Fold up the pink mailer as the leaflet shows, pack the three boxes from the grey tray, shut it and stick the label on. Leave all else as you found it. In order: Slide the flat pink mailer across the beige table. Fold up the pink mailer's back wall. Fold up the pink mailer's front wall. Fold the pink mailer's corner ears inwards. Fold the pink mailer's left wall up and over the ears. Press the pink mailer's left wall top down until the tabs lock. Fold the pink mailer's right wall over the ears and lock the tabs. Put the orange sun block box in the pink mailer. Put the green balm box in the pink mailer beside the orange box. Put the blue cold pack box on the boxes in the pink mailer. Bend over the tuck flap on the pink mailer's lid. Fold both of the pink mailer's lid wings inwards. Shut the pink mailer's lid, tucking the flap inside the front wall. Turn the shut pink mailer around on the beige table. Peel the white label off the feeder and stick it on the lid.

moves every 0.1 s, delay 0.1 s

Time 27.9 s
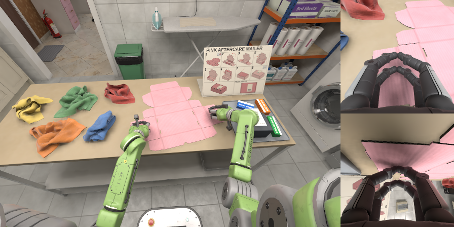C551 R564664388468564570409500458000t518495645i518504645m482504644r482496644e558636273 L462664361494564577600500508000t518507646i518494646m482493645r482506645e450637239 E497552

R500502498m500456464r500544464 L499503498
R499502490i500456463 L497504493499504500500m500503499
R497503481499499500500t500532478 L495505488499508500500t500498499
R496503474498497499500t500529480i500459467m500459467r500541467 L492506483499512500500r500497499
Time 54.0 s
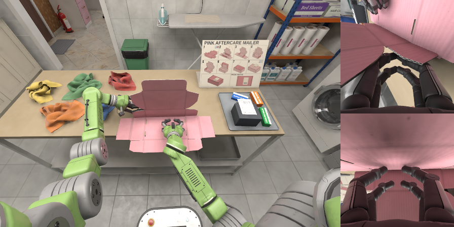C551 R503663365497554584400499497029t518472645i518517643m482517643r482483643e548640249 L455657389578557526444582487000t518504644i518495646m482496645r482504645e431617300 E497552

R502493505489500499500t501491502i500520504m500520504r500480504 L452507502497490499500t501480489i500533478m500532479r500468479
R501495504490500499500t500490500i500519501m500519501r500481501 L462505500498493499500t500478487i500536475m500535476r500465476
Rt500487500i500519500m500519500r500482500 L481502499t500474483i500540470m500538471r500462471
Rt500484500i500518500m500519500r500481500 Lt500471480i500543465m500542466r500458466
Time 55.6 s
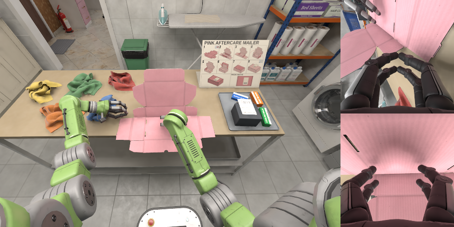C551 R505661368498584554400500497091t519446647i518554647m482554647r482446647e539632269 L436656378581551528448585494000t518509645i518495646m482493645r482507645e423619293 E497552

R503499501483500500500 L502496457506508495500t500479487i500530479m500530479r500470479
R503500499483500499500 L503497449505506494500t500479486i500530478m500530478r500470478
R503500498484500499500 L504498444505506493500t500486492i500521487m500521487r500479487
R502501498485500500500 L505499443506506492500t500494497i500511494m500511494r500489494
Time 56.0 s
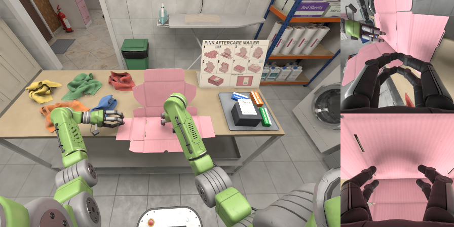C551 R505662368499594534400500497091t519446647i518554647m482554647r482446647e536627277 L437655361586544525453588505000t518506643i518497644m482495644r482505644e425626283 E497552

R502501499485500500500 L505500444505506491500t500501500i500501499m500501499r500499499
R502502499485500500500 L504500445505505492500t500503501i500498501m500498501r500502501
R502501499487500500500 L503500453504505493500t500503500m500498500
R503501498490500500500 L503501463503505494500t500500499i500501499m500501499r500499499
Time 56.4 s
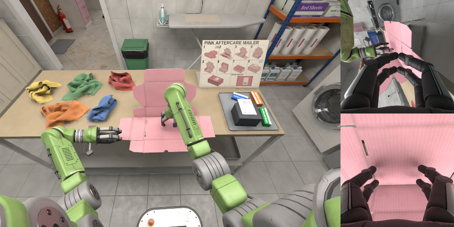C551 R506663367499599511400500497091t519446647i518554647m482554647r482446647e534618290 L438654336592532523464592515000t518510644i518495645m482492645r482507645e432630264 E497552

R502501498491500500500 L503500469503504495500t500485492i500521487m500520487r500480487
R501501499492500500500 L504499471503503496500t500473483i500536471m500535472r500466472
R501499499 L504499480t500472481i500537468m500536469r500465469
L502499492500502499500t501480487i500530478m500528479r500473479
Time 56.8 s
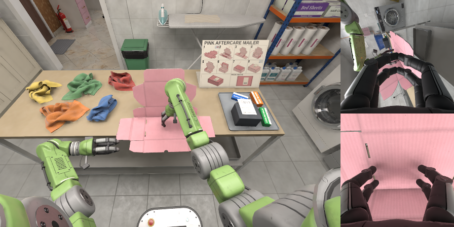C551 R506663367500600500400500497091t519446647i518554647m482554647r482446647e533614295 L439654325594526521469593520000t518506642i518497643m482495642r482504641e433615260 E497552

R501500499500500500500 L501499498t501486492i500522486m500520488r500481488
Lt500493496i500513493m500512494r500489494
Lt500500499i500503499m500503500r500497500
Lt500505502i500496502m500496503r500503503
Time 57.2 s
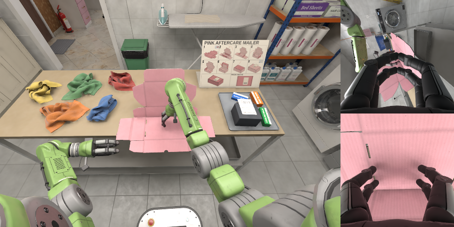C551 R506664367500600500400500497091t519446647i518554647m482554647r482446647e533614295 L439654324595526520470593520000t518507642i518497643m482495642r482506642e432614260 E497552

hold
Lm500498501
Lt500487494i500517490m500518490r500482490
Lt500474484i500534474m500534475r500465475
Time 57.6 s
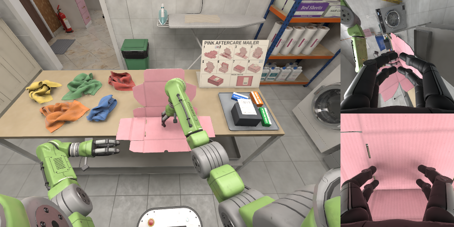C551 R506664367500600500400500497091t519446647i518554647m482554647r482446647e533614295 L439654325595526520470593520000t518509643i518496644m482494643r482506643e432614260 E497552

Lt500471479i500538466m500539466r500461466
Lt500477485i500532475m500533475r500467475
Lt500484490i500524483m500525483r500475483
Lt500491495i500516491m500516491r500483491
Lt500497498i500507497m500507496r500492496
Lt500503501i500497502m500498501r500502501
Lt500504502i500495503m500497502r500503502
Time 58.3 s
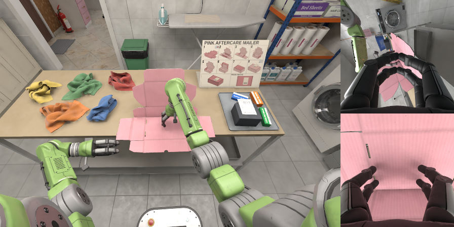C551 R506664367500600500400500497091t519446647i518554647m482554647r482446647e533614295 L439654325595526520470593520000t518509642i518497643m482494642r482505643e432614260 E497552

hold
Lt500496499i500505498m500505498r500495498
Lt500481491i500526484m500525485r500476485
Lt500470482i500539468m500537470r500463470
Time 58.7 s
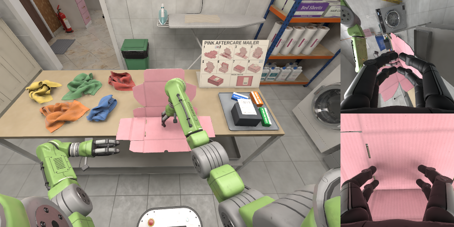C551 R506664367500600500400500497091t519446647i518554647m482554647r482446647e533614295 L439654325595526520470593520000t518508643i518497644m482495643r482506643e432614260 E497552

Lt500473482m500536470r500464470
Lt500480487i500530478m500528480r500472479
Lt500487492i500522486m500519488r500480487
Lt500494496i500513493m500511494r500488494
Lt500500499i500503498m500503499r500497499
Lt500505501i500496502m500496502r500503502
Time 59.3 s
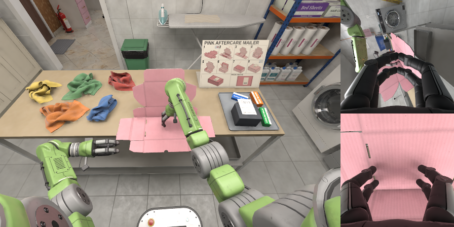C551 R506664367500600500400500497091t519446647i518554647m482554647r482446647e533614295 L439654325595526520470593520000t518508643i518497644m482494642r482506642e432614260 E497552

Lm500497502r500503502
hold
Lt500489495i500515491m500516492r500484492
Lt500475486i500533476m500533477r500467477
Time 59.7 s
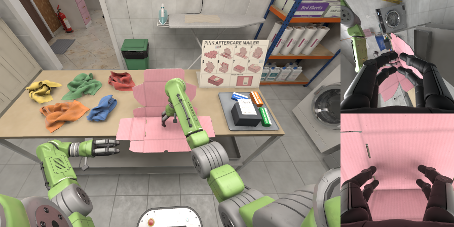C551 R506664367500600500400500497091t519446647i518554647m482554647r482446647e533614295 L439654325595526520470593520000t518510643i518496644m482494643r482506643e432614260 E497552

Lt500470480i500538466m500539467r500461466
Lt500477486i500532475m500533475r500467475
Lt500484491i500525483m500525484r500475483
Lt500491495i500517490m500516491r500483490
Lt500497498i500507496m500507496r500492496
Lt500504502i500498502m500498502r500501502
Lt500505502i500496503m500497502r500503502
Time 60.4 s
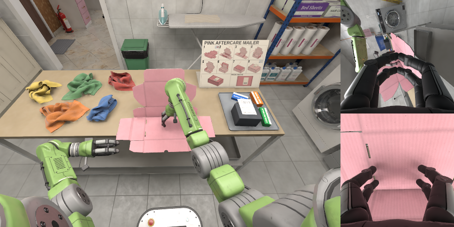C551 R506664367500600500400500497091t519446647i518554647m482554647r482446647e533614295 L439654325595526520470593520000t518508642i518497643m482495642r482505642e432614260 E497552

hold
Lt500496499i500506498m500505498r500495498
Lt500481491i500526484m500524485r500475485
Lt500470481i500539467m500537470r500463469
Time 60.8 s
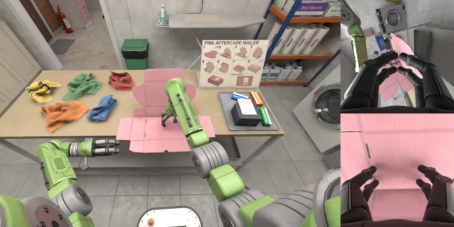C551 R506664367500600500400500497091t519446647i518554647m482554647r482446647e533614295 L439654325595526520470593520000t518511644i518495645m482493644r482507644e432614260 E497552

Lt500473482i500536469
Lt500480487i500529478m500527480r500473479
Lt500487492i500521486m500519488r500481488
Lt500494496i500512493m500511494r500489494
Lt500501500i500502499m500502500r500498500
Lt500504502i500496502m500496503r500503503
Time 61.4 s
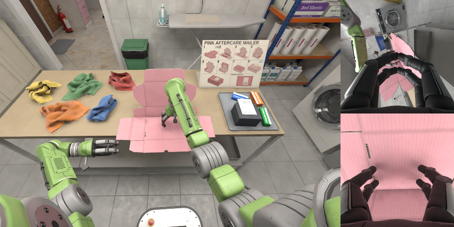C551 R506664367500600500400500497091t519446647i518554647m482554647r482446647e533614295 L439654325595526520470593520000t518508642i518497644m482495642r482506642e432614260 E497552

Lt500504502i500496502r500503502
Lt500502501m500498501r500501501
Lt500488494i500517490m500518490r500482490
Lt500474485i500534474m500535476r500465475
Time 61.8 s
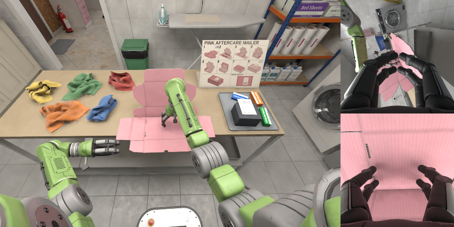C551 R506664367500600500400500497091t519446647i518554647m482554647r482446647e533614295 L439654325595526520470593520001t518511644i518494645m482492644r482508644e432614260 E497552

Lt500471480i500538466m500539467r500461466
Lt500478485i500531475m500532475r500468475
Lt500485490i500524483m500524484r500475483
Lt500491495i500516491m500515491r500484491
Lt500498499i500506497m500506497r500493497
Lt500504502i500496502m500497502r500502501
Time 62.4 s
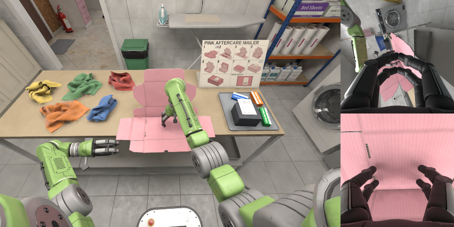C551 R506664367500600500400500497091t519446647i518554647m482554647r482446647e533614295 L439654325595526520470593520000t518507642i518497643m482495642r482505643e432614260 E497552

Lt500504502i500496503m500497502r500503502
Li500497502
Lt500488494i500517490m500516490r500484490
Lt500474485i500534474m500533476r500467475
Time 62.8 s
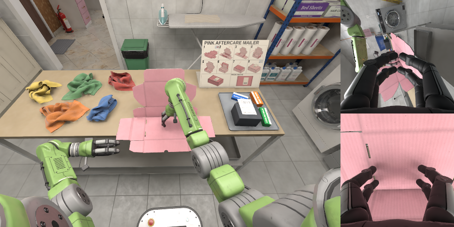C551 R506664367500600500400500497091t519446647i518554647m482554647r482446647e533614295 L439654325595526520470593520001t518511644i518494645m482493644r482508644e432614260 E497552

Lt500471480i500538466m500538467r500462467
Lt500478485i500531475m500531476r500469476
Lt500485491i500524484m500523485r500477485
Lt500492495i500515491m500514492r500485492
Lt500498499i500506497m500506498r500493498
Lt500504502i500497503m500497503r500502503
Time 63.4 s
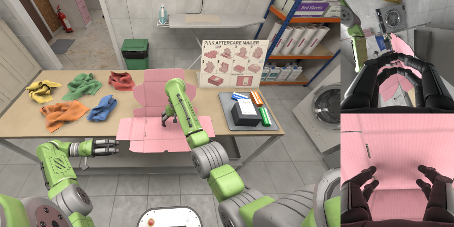C551 R506664367500600500400500497091t519446647i518554647m482554647r482446647e533614295 L439654325595526520470593520000t518508642i518497643m482495642r482506642e432614260 E497552

Lt500504502i500496503m500497503r500503503
Li500497502r500502501
Lt500493497i500510495m500510495r500490495
Lt500479489i500529480m500529481r500471481
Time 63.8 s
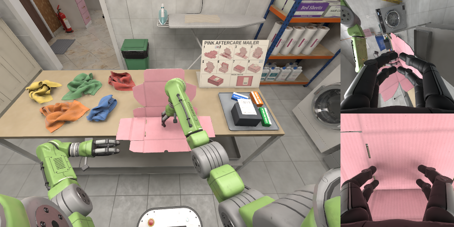C551 R506664367500600500400500497091t519446647i518554647m482554647r482446647e533614295 L439654325595526520470593520000t518510643i518495645m482493644r482507644e432614260 E497552

Lt500470480i500539465m500540466r500460466
Lt500478486i500531475m500532476r500468476
Lt500485491i500523484m500523485r500477485
Lt500492496i500514492m500514492r500485492
Lt500499499i500505497m500505497r500495497
Lt500506502i500496502m500497502r500504502
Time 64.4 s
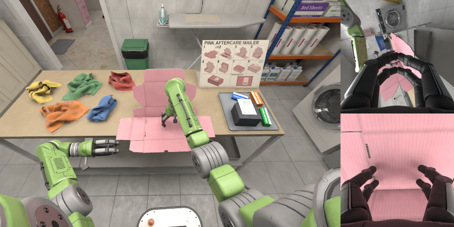C551 R506664367500600500400500497091t519446647i518554647m482554647r482446647e533614295 L439654325595526520470593520000t518507642i518496644m482495642r482505643e432614260 E497552

Lm500497502
Lt500503501
Lt500486493i500519489m500519489r500480489
Lt500473484i500536473m500536474r500464474
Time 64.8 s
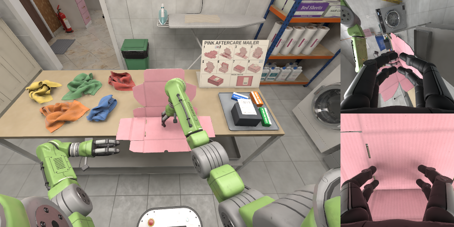C551 R506664367500600500400500497091t519446647i518554647m482554647r482446647e533614295 L439654325595526520470593520002t518511644i518494645m482492644r482508644e432614260 E497552

Lt500471481i500538466m500539467r500461467
Lt500479486i500531476m500531476r500469476
Lt500486491i500523484m500523484r500476484
Lt500493495i500515491m500515491r500485491
Lt500499499i500506497m500505497r500494497
Lt500505502i500496502m500496502r500504502
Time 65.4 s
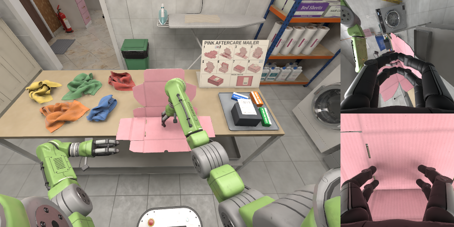C551 R506664367500600500400500497091t519446647i518554647m482554647r482446647e533614295 L439654325595526520470593520000t518508641i518497643m482495642r482505643e432614260 E497552

Lm500497502r500503502
Li500497502
Lt500488495i500517491m500518491r500482491
Lt500474486i500534475m500535476r500466476
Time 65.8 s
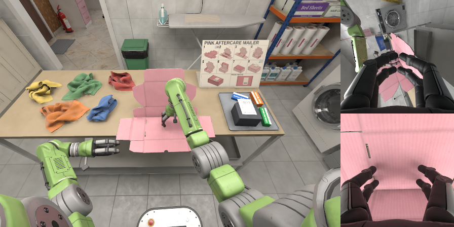C551 R506664367500600500400500497091t519446647i518554647m482554647r482446647e533614295 L439654325595526520470593520001t518511643i518494645m482492644r482508644e432614260 E497552

Lt500471480i500538466m500539466r500461466
Lt500478486i500531475m500532475r500468475
R501500499 Lt500485490i500524483m500524483r500475483
R500503500 Lt500492495i500516490m500515491r500484490
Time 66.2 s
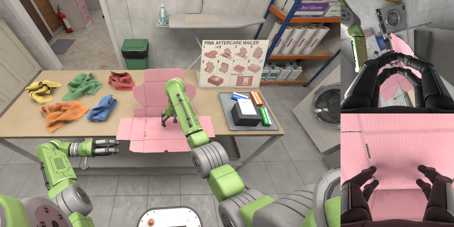C551 R506664367500600500400500497091t519446647i518554647m482554647r482446647e533614295 L439654325595526520470593520000t518506642i518497643m482496642r482505642e432614260 E497552

R500505500500499500500 L501506499503500499500t500499499i500507497m500506497r500493497
R500506500e500500501 L502524499510501495500t500505502i500497502m500497502r500503502e494515506
R500506501 L504540499515502493500i500496502m500497502r500503502
R499507501500499500500 L504545499517502492500
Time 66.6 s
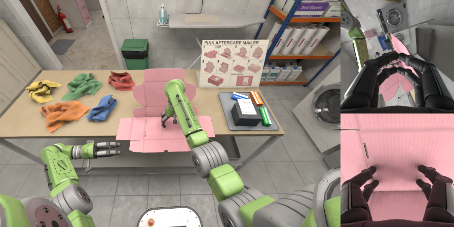C551 R506666367500600500400500496091t519446647i518554647m482554647r482446647e532613295 L440663325596518520476592532000t518511643i518495645m482492644r482508644e429619263 E497552

R499505500 L504545499518501492500t500490496i500513493m500514493r500486493
R500505498 L506544499517501493500t500477487i500531478m500532478r500468478
R501505497500501500500 L513537500514501494500t500471481i500538467m500539467r500461467
R501505496 L527520501509500497500t500479487i500530477m500531477r500469477e507512504
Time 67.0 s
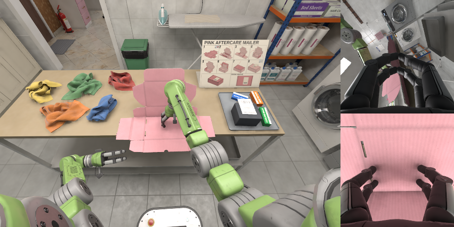C551 R506666368499600501400499495090t519446647i518553647m482554647r482444646e532614296 L442679325598502520487585552000t518507642i518497643m482495642r482505643e424628269 E497552

R502505495499501499500i500502500r500502501e500507499 L540506500t500486492i500523485m500523485r500477485e526509488
R502505495499502499500i500503500r500503501e500508499 L547500499t500493496i500514492m500514492r500486492e535510479
R502506494 L548498499t500499499i500505498m500505498r500495498
R501510495 L547497501t500505502i500496503m500496502r500503502
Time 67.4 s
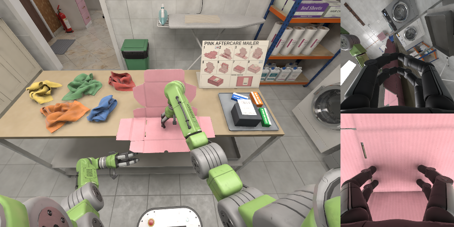C551 R506667367500600501400500497092t519446647i518554646m482555647r482445647e532616295 L461683325598500520489582556000t518508642i518497643m482495643r482506643e435635264 E497552

R501512496i500502500m500499500r500502500 L541495500499499500500
R501513497499500500500 L524486499498498502500
Rr500503501 L508477499496497503500t500491497i500512494m500512495r500488494
Ri500502501r500503501 L502472500495497503500t500477488i500530479m500530481r500470480
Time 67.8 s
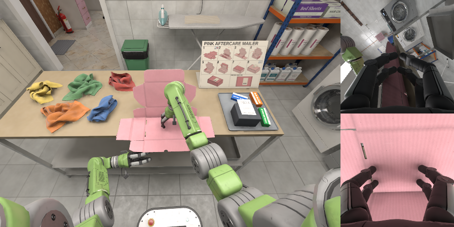C551 R505668368500600501400500497092t519446647i518554646m482554646r482445646e532616296 L472678326597504522485583554000t518510643i518496645m482494643r482507644e444636255 E497552

L502472501493497504500t500471480i500538466m500538468r500461467
Rr500504501 L502472506489497505500t500479486i500530476m500529478r500467476
L502473510486497506500t500486491i500522484m500520486r500475484
L502475513484497506500t500493496i500514492m500511493r500484491
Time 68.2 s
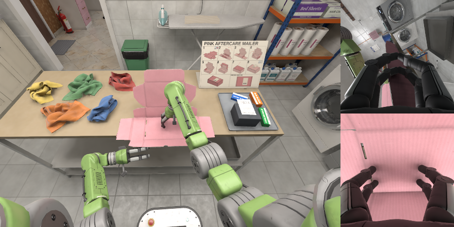C551 R505668368500600501400500497092t519446647i518554646m482554646r482445646e532616296 L473668327596513525477588542000t518506642i518497644m482498642r482507643e447633249 E497552

L502478514483497505500t500500499i500504498m500502499r500494497
L501483515483496504500t500505502i500496502m500494502r500502501
Rr500505502 L501487515483496504500
Rt499500500i500502502m500499501 L501488516483496503500
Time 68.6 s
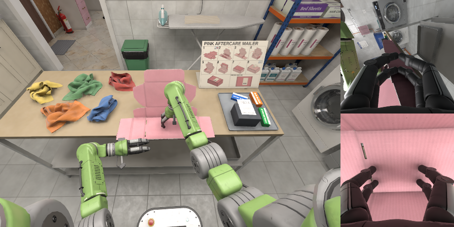C551 R505668368500600501400500497092t519446647i518554646m482554646r482445646e532616296 L473660333593528525468594515001t518511643i518494645m482495642r482509644e448628249 E497552

L501488516483495503500t500492497i500512494m500507496r500488494
L501491516483495504500t500478488i500530479m500524483r500471480
Rr500505501 L500494516483495504500t500470480i500539465m500534469r500460465
Rt501500500 L498496516483495504500t500476484i500534473m500529476r500466472
